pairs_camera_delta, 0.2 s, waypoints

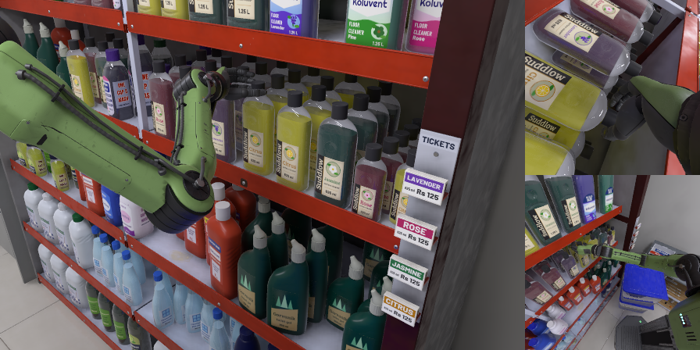R -18 -212 1075, 88 -5 47, -45 -41 79, 47, tips 15 16 125, 22 78 126, 4 78 125, -13 78 121. Base. Camera 534, 0 -89 -46

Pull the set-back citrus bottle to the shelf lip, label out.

position x=+0 y=+0 z=+0 rotation rx=-0.2 ry=-0.2 rz=+0.0 thumb thumb_x=+0 thumb_y=+0 thumb_z=+0 index index_x=+0 index_y=+0 index_z=+0 middle middle_x=+0 middle_y=-1 middle_z=+0 ring ring_x=+0 ring_y=-1 ring_z=+0 | base forward=+0 left=+0 turn_left=+0.0
